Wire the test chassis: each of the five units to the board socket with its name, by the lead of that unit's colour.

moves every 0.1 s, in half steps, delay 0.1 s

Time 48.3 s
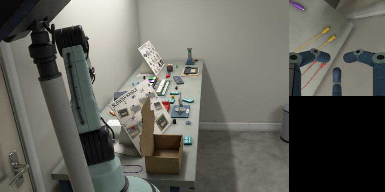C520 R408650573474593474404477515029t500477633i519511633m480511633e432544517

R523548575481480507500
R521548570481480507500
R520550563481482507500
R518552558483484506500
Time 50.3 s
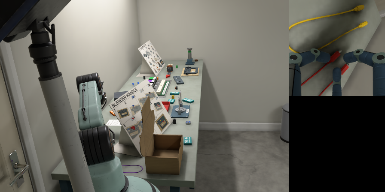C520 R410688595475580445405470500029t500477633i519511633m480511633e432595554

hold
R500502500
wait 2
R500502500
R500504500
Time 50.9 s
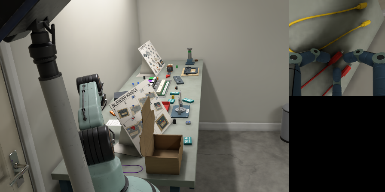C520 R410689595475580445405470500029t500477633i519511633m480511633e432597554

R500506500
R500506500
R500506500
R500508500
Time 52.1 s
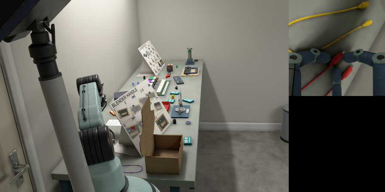C520 R410691595475580445405470500029t500477632i519511633m480511633e432597554

R500506500t500505500i496497500m504497500
Rt500504500i495497500m505497500
R498504501501500502500t500504500i495498500m505498500
Ri495498500m505498500
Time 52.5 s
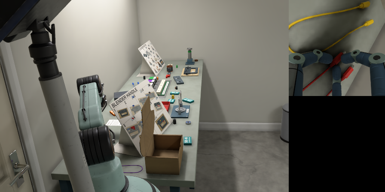C520 R410691595475580445404470500018t500482633i515508633m485508633e432598554

Rt500504500i495497500m505497500
Rt500504500i495497500m505497500
Rt500504500i495497500m505497500
Rt500504500i495497499m505497499
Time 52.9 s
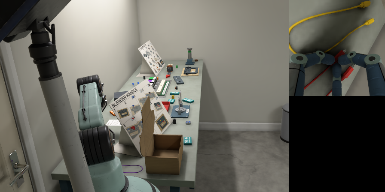C520 R410691595475580446405470500007t500487633i509505633m491506634e432598554

Rt500503498i496498497m504497496
Rt500505497i494497496m507496495
R499498498m507495494
R499492498t500506496i495497497m507495494
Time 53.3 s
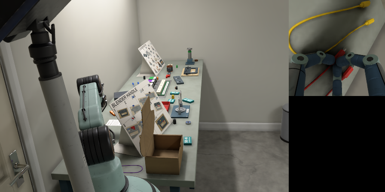C520 R410691595475580445405470500004t500487633i506503631m492506634e432598554

R500488500i495498498m507494494
R500488500
R500486500
R499476498502500499500m508495494
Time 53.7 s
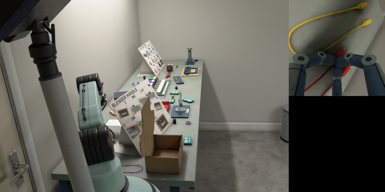C520 R410689595475580446405470500002t500489633i505502631m492505634e432596554

R499458498504502498500
R498436496508502498500
R498418495513504499500
R494402492518506496500
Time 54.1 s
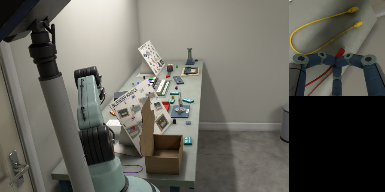C520 R409678594475583450404470500001t500489632i505502631m492505634e432587551

R493398490522508494500t500505497i495498497
R491394489524510495500
R491396489527510496500
R491400489529510496500
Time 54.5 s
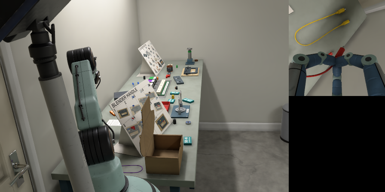C520 R408657593475591466404474501000t500490632i505502631m493505633e431564538

R491404489529510496500m508495494
R491418489523508498500
R494438492517506499500
R497462497510504498500
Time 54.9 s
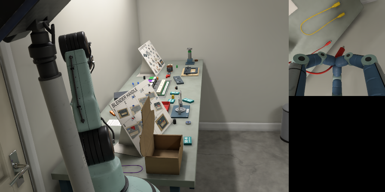C520 R406638591475596487403476503000t500490632i505502631m493505633e431547521

R497482499
R500498500500500500500
R500500500
R500500500
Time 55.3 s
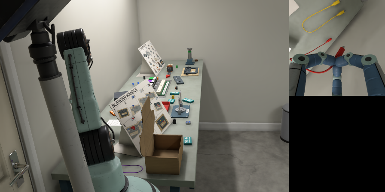C520 R405634591476597490403476503000t500490632i505502631m493505633e431543516

hold
hold
R497492499504502500500
R496480495509504500500
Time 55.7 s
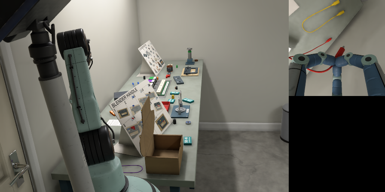C520 R405634591476597490403476503000t500490632i505502631m493505633e431543516

R495460494513506500500
R495442494518508501500
R495422494521508502500
R494408492521508502500
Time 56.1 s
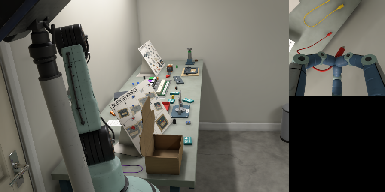C520 R404624590475597503403475505000t500490632i505502631m493505633e432538508

R494402492521508502500
R491400491520508500500
R491398491520508500500
R494398492518506501500
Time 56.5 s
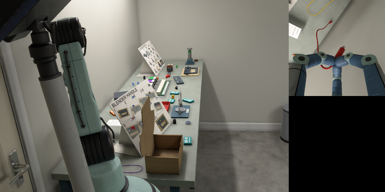C520 R402600589476595521404474507000t500490632i505502631m493505633e434531491

R498398492518506501500
R504398494518506501500t500503498i496499498m506497496
R514400496518506501500t500504498i495498497m506497496
R522402499519506498500t500504497i493498496m508496494
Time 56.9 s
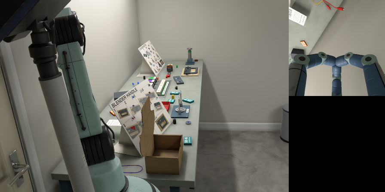C520 R403578588477591535404473508000t500490632i505502631m494503633e436528481

R515440500t500505497i492497495m509495494
R504482500t500506496i492497494m510495493
Ri491496494
Ri492497494m509495493
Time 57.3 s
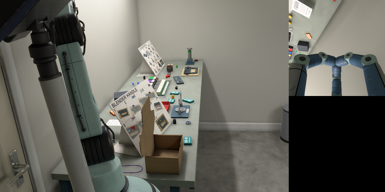C520 R405570588479589539404473508000t500491632i505502631m494503632e436528479

Rt500501499i497500499m503499498
Ri498500499m502499498
R500500500t500500499
Rt500501499
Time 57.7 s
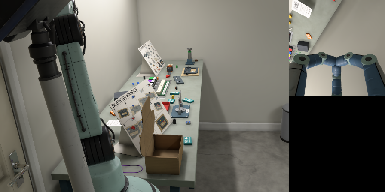C520 R405570588479589539404473508000t500490632i506502632m493503633e436528479

hold
Ri499500499
hold
R500502500t500495500i509505501m492504500
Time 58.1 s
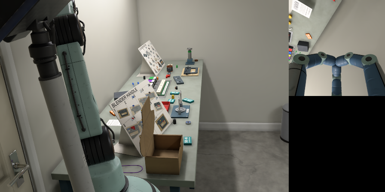C520 R405570588479589539404473508000t500490632i506502631m493503633e436528479

R502516499499506503500t500486502i516509501m485508500
R504534498497512508500t500487501i514509501
R506554495495518513500m491506501
R510570493495524518500
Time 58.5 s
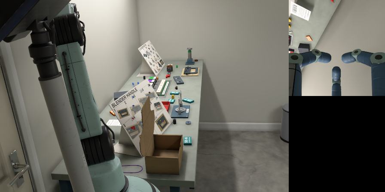C520 R406577588477589539407468517029t500477633i520511632m480511633e437527477

R512578492494526520500
R512582492494530520500
R511580495492530521500t500501500i499500501m501500500
R508582494490530522500
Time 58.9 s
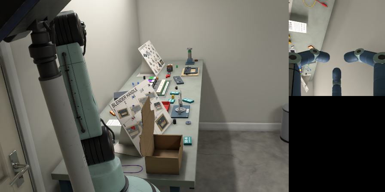C520 R408592586473587541416457535032t500476633i521512632m479512633e437527475

R508582494489528520500i499500500
R510580493489528520500
R507578492489528520500
R506578493489530520500
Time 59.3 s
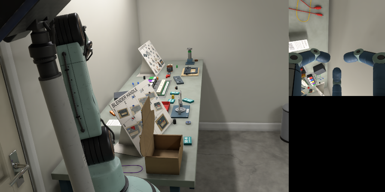C520 R410610585467585541434448555030t500477633i520511633m480512633e438527477

R503574492489528520500
R501574493488528521500
R498574495487528519500
R496572495487528519500
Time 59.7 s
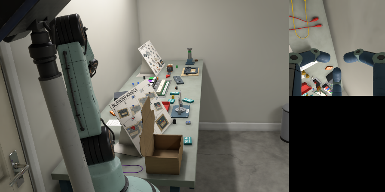C520 R410626583463583541456445571030t500477633i520512632m480512633e437528482

R491572495485528520500
R489572494485528520500
R487572495485528520500
R483570497485528520500
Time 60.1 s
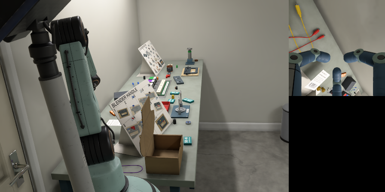C520 R408642582460582541481449584030t500477633i520512632m480512633e436531491

R480570496484526518500
R480572496484526518500
R479576497484526518500
R478580499483524516500
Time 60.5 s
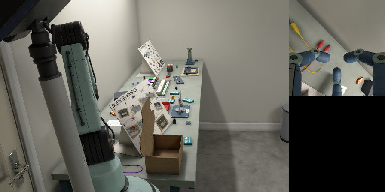C520 R403658581456581539506459591030t500477633i520512632m480512633e433536503

R480582500485520516500
R484582499488516512500
R490568498494512507500
R496548500497506503500
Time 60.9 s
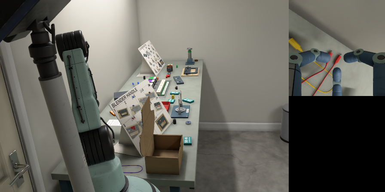C520 R399675581454580538522469593030t500477633i520512632m480512633e429545518

R497524499
R500508500
hold
hold
R502502504498496496500
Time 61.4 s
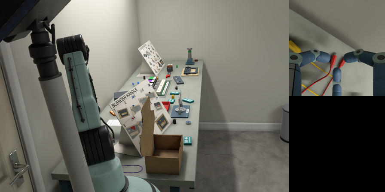C520 R399680581454580538524470592030t500477633i520512632m480512633e428549523

R503506507496492495500
R507510510495490494500
R508512514494488492500
R508514514493488490500
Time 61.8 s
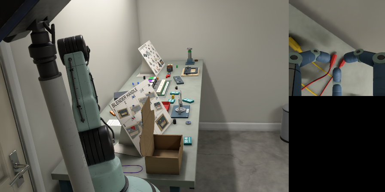C520 R400681582455583533517472595030t500477633i520512632m480512633e429551525

R509518516495488489500
R509526516495488489500
R508530514493490490500
R506532508495492494500
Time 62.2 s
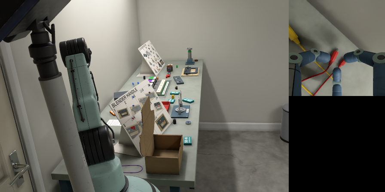C520 R402685585458587526507475597030t500477633i520512632m480512633e429554528

R504528505498496496500
R503522501
R501514502
hold
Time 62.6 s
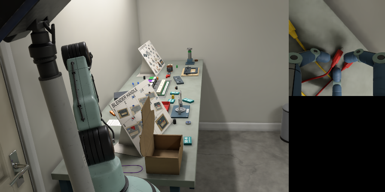C520 R403692586460589522503477597030t500477633i520512632m480512633e428559533

hold
R498502501t500499500m499500500
hold
hold
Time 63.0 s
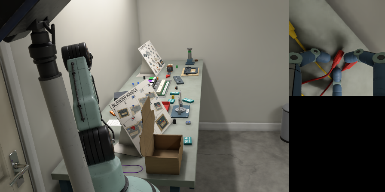C520 R403692586460589522503477597029t500477632i520512632m481512633e428559533

hold
Rt500504500i496497500m504497500
R500504500
R500506500t500504500
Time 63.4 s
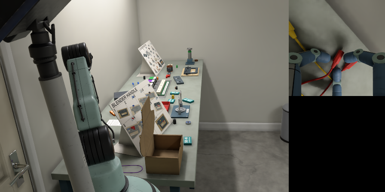C520 R403692586460589522503477597026t500479632i518511633m482511632e428559533

R498506501t500503500i500501500m504497500
Rt500503501i501501500m504497500
hold
Rt500503500m503497500
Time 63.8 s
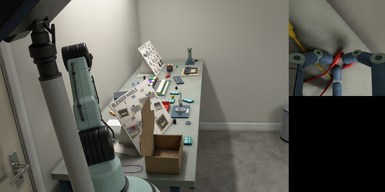C520 R403693586460589522503477597018t500484632i517510632m487508632e428559533

Rt500503500m503497500
Rt500503500m503497500
Rt500498501m503497501
Rt500501499i497498498m502498498
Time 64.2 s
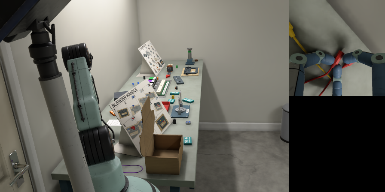C520 R403693586460589522503477597015t500486632i517511632m490507632e428559533

Rt500502499i495496498m504497497
hold
Rt500503499
hold
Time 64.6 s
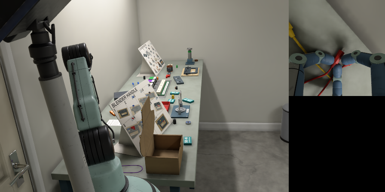C520 R403693586460589522503477597012t500486632i514509630m491506632e428559533

hold
hold
R499500498
R499496498
